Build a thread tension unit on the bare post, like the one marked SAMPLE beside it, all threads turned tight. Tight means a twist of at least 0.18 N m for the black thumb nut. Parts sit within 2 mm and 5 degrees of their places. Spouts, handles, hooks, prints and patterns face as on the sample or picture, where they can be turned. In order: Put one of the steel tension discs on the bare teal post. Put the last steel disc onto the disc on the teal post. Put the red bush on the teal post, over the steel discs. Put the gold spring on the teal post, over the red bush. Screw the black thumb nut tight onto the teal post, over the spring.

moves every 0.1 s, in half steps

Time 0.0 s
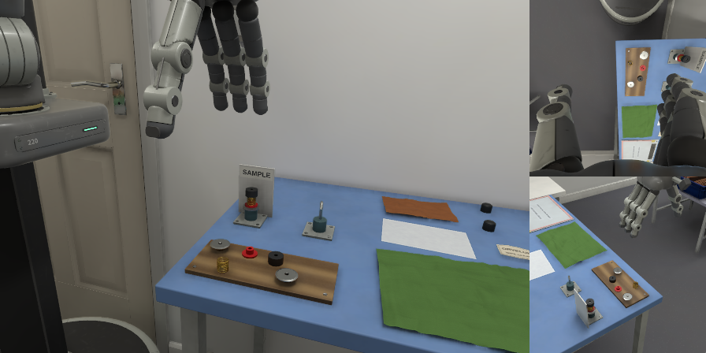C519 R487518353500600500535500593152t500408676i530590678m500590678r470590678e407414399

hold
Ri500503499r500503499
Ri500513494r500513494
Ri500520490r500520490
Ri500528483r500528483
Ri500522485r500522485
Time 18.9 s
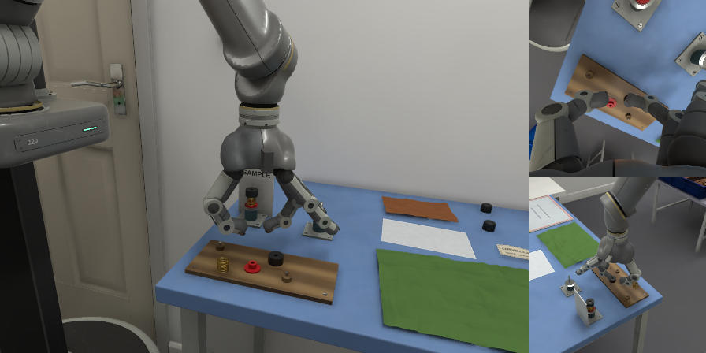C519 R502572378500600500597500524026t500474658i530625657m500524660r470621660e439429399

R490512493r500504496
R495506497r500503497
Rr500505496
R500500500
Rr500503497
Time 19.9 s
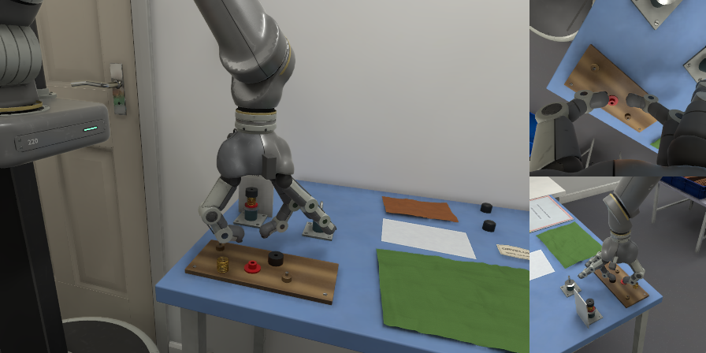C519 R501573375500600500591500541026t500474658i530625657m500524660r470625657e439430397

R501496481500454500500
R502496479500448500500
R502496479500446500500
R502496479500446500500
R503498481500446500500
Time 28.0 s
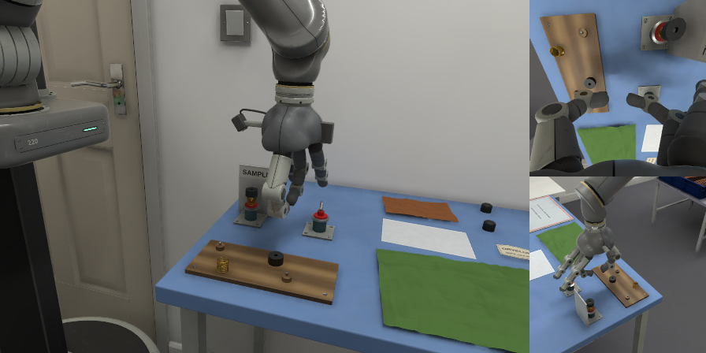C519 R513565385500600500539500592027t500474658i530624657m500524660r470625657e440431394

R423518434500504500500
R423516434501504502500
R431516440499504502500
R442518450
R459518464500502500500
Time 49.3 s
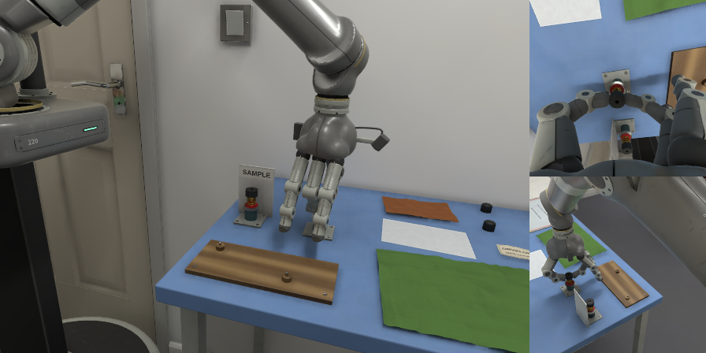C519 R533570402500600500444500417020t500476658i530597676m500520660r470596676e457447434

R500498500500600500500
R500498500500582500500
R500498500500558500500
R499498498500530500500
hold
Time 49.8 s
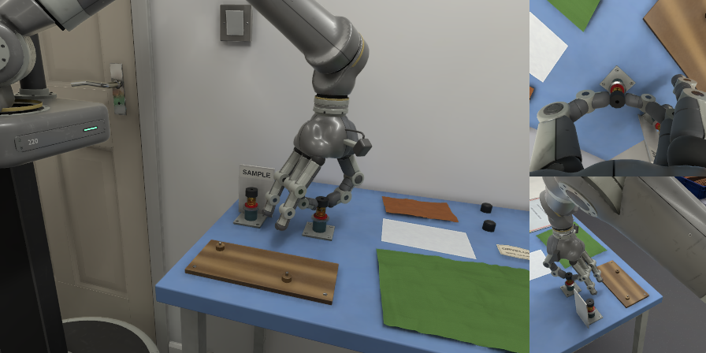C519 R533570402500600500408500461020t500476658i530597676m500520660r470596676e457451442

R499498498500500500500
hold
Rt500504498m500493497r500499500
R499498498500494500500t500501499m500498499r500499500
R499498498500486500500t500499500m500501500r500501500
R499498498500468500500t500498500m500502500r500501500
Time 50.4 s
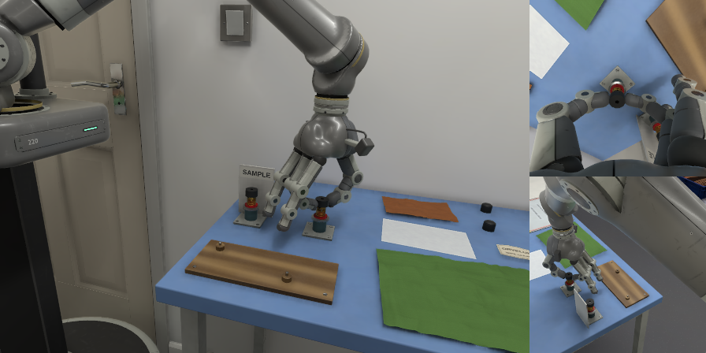C519 R533570402500600500412500453022t500475658i530597676m500521660r470596676e457450441

R499500498500446500500t500497500m500503500
R500500500500422500500t500497500m500503500
R501500502500402500500t500497500
R500500500500394500500
R500500500501394502500t500499500i500511494m500502500r500512493
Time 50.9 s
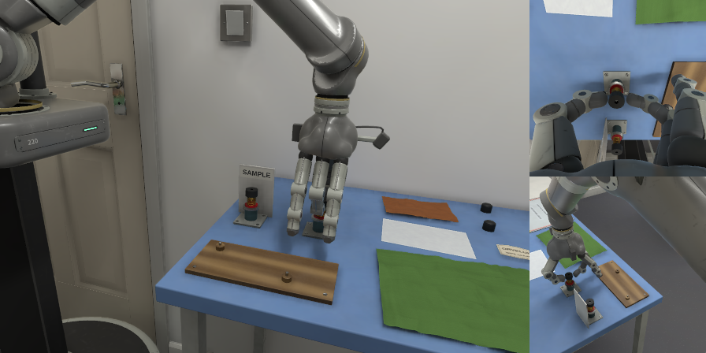C519 R533570402500600500477500403029t500472658i530597676m500524661r470597676e457446432

R500500500501394502500t500501500i500516490r500520488
R500500500500394500500t500501500i500516490r500520487
R500498500500394500500i500515490r500515489
R501498502500394500500i500513490r500510492
R502500501500394500500r500507494
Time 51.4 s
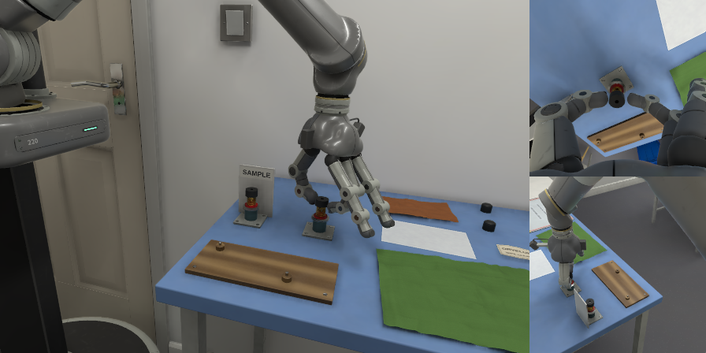C519 R533570402500600499571499430030t500473658i530621660m500525661r470621660e456443421

R500500500501394502500i500505495
R500500500501392502500r500502498
R500500500502394499500
R498500501502394499500i500501499r500501499
R498500501500394500500e498500471
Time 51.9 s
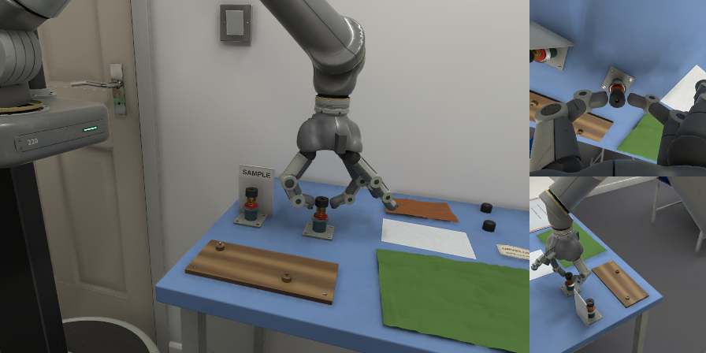C519 R533570402500600500597500526030t500473658i530624657m500526661r470624657e455441410

R500500500500394500500i500501500
R501500502500394500500
R499500498500394500500
R498500499500394500500
R498500501500394500500
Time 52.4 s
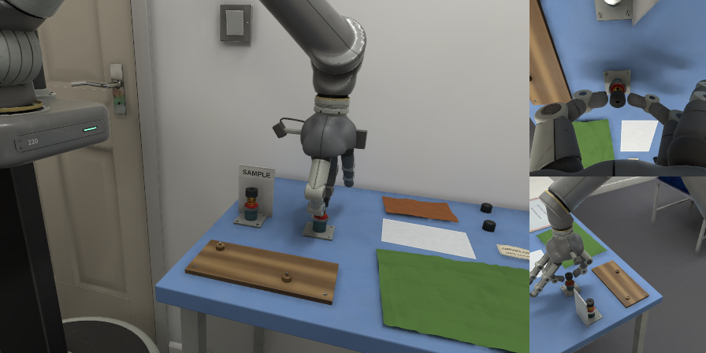C519 R533570402500600500528500596030t500473658i530625657m500526661r470625657e454442400

R500500500500398500500t500504500m500495499
R500500500500418500500t500505500m500494499
R500500500500442500500
R500500500500478500500t500503500m500499500
R500500500500512500500t500499499m500498499r500499501
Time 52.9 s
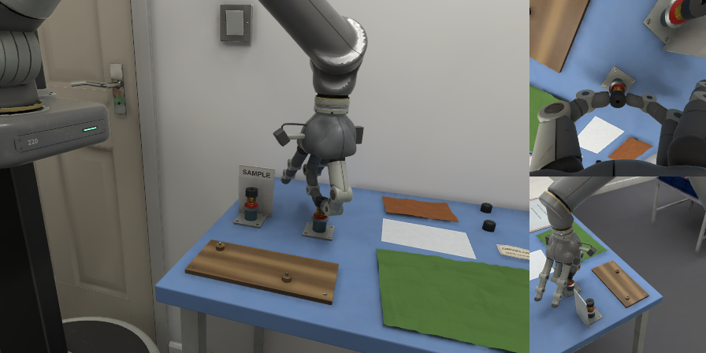C519 R533570402500600500475500597022t500476658i530625657m500522660r470625657e453443394

R500500500500540500500t500501498i500497503m500494497r500495504
R501500502500562500500t500503497i500492507m500490495r500493506
R500500500500584500500t500504498i500491508m500491496r500492506
R499498498500600500500t500506499i500491507m500491497r500492506
R499498498500604500500i500491507r500492506
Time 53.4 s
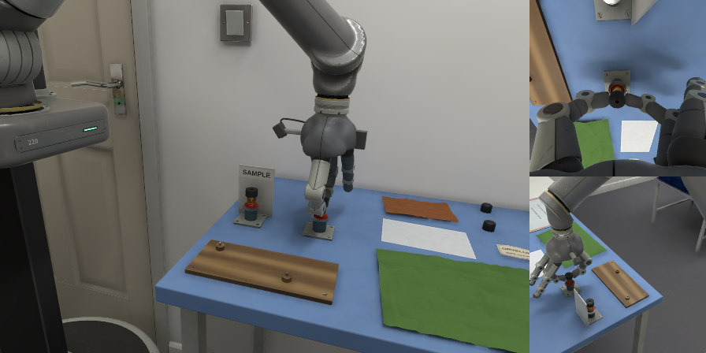C519 R533570403500600500547500588020t500477657i530615665m500520660r470615664e454442400

R502498499500606500500t500506498i500492505r500492505
R502498499500606500500i500493505r500492505
R500500500500604500500m500491496r500492505
R500500500500604500500i500495503r500492505
R499500498500604500500i500499500r500492504e504502543
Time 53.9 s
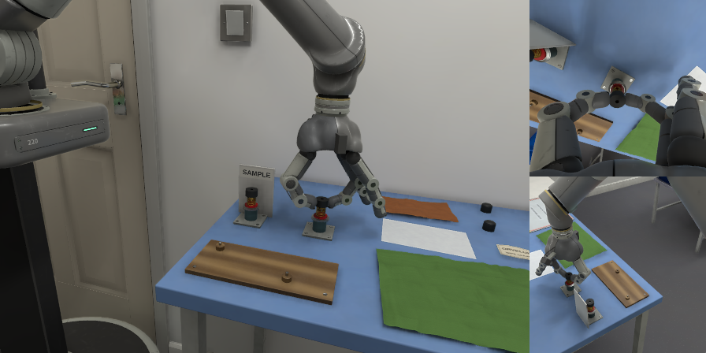C519 R533570402500600500600500507019t500477658i530605672m500519660r470603672e455441410

R499500498500604500500r500491504
R500498500500606500500i500498501r500493503
R499500498500606500500i500495503
R499500498500604500500
R499498498500604500500
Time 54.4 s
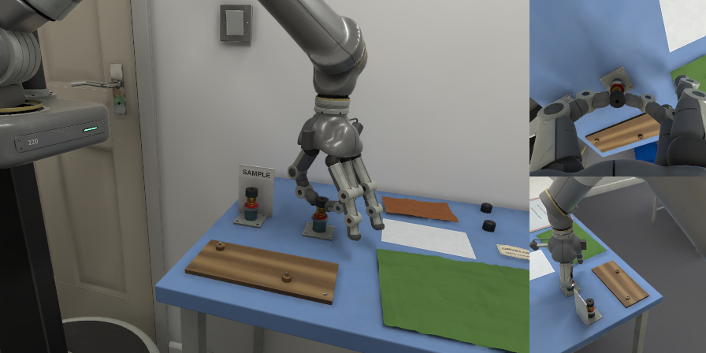C519 R533570402500600500558500419019t500477658i530602674m500519660r470595676e456443421

R499498498500606500500
R499500498500604500500
R500500500500604500500
R500498500500606500500
R499498498500606500500
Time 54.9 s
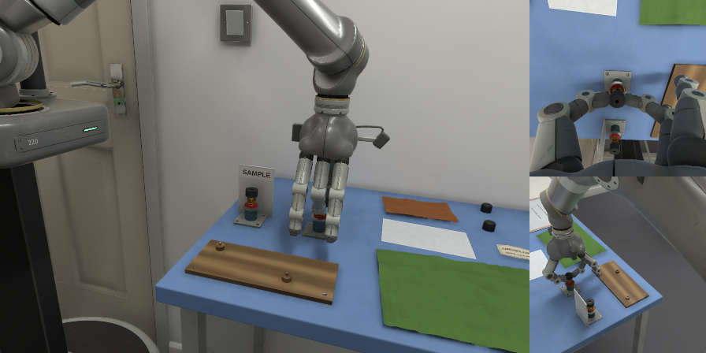C519 R533570402500600500461500408019t500477658i530601674m500519660r470595676e457446432

R500500500500604500500
R500498500500600500500
R500498500500582500500
R500498500500558500500
R499498498500530500500
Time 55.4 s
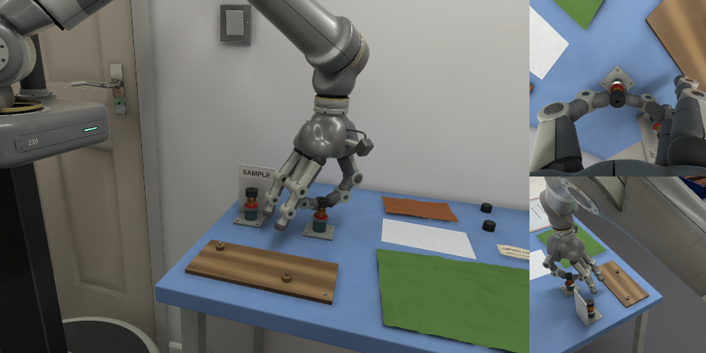C519 R533570402500600500409500459020t500477658i530601674m500520660r470595676e457450441

hold
hold
R499498498500494500500t500504498m500493497
R499498498500486500500t500501499m500497499
R499498498500468500500t500499500m500501500
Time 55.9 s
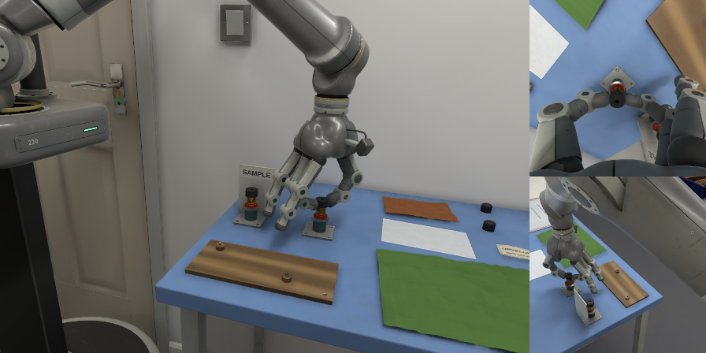C519 R533570402500600500412500453021t500476658i530601674m500520660r470595676e457450441

R499500498500446500500t500498500m500502500
R500500500500422500500t500497500m500503500
R500500500500402500500t500497500m500503500
R500500500500394500500t500497500i500502499m500504500r500502499
R500500500500394500500t500498500i500503498r500504498
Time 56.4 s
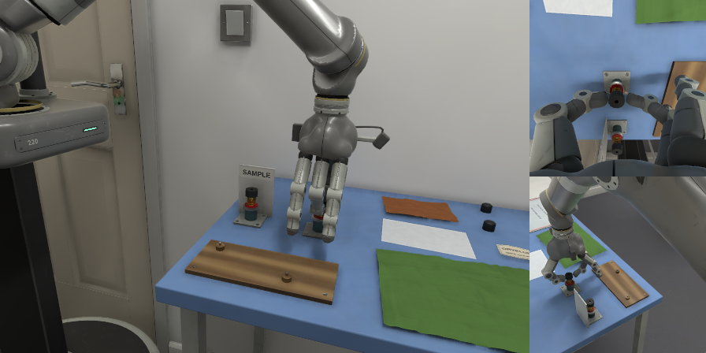C519 R533570402500600500477500403029t500472658i530602674m500524661r470596675e456446432

R502498499500394500500t500499500i500513492r500516492
R500500500500394500500t500501500i500514491r500520489
R500500500501392502500t500501500i500513491r500516490
R501500502501394502500i500507494r500514490
R502498501500394500500i500506495r500510492
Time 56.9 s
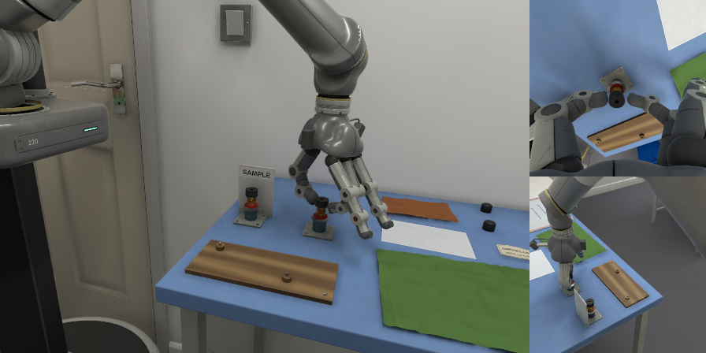C519 R533570402500600500571500430030t500473658i530616664m500526661r470620661e456443420

R500500500500394500500i500508493r500507494e497494468
R498500501500394500500i500510492
R498500501501394502500i500505496r500504496
R500500500501394502500i500503497r500505496
R500500500500394500500i500501499
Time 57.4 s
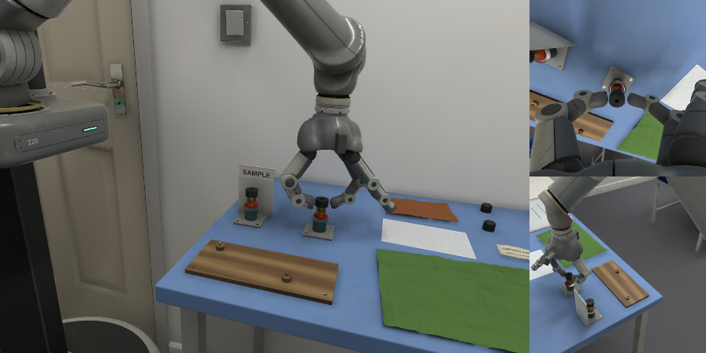C519 R533570402500600500597500525030t500473658i530624658m500526661r470623659e455442410

R498500501500394500500
R498500501500394500500r500501499
R500500500500394500500
R500500500501394502500
R500500500501392502500
